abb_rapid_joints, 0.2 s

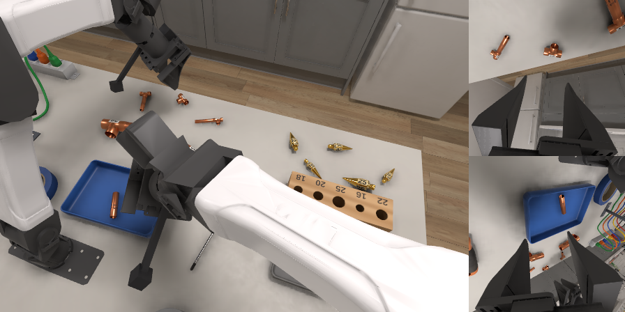R joints 68 5 106 33 87 53, 174 101 126, 17 57 -81, -33 80 50, 60. L joints 5 27 75 52 77 -29, 522 244 107, 40 -26 -88, 59 81 3, 59. Camera 58 -100 579, 52 17 -84, 33 -95 0
T_ROB_R: MoveAbsJ [68.0,5.0,105.8,32.9,86.7,52.6], vmax, fine, tool0;
T_ROB_R: g_MoveTo 60.0;
T_ROB_L: MoveAbsJ [4.7,27.4,75.2,51.6,76.9,-28.7], vmax, fine, tool0;
T_ROB_L: g_MoveTo 58.6;

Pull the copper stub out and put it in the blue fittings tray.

T_ROB_R: MoveAbsJ [68.0,4.6,106.1,33.7,86.7,52.6], vmax, fine, tool0;
T_ROB_L: MoveAbsJ [4.7,27.3,75.2,52.7,76.9,-28.7], vmax, fine, tool0;
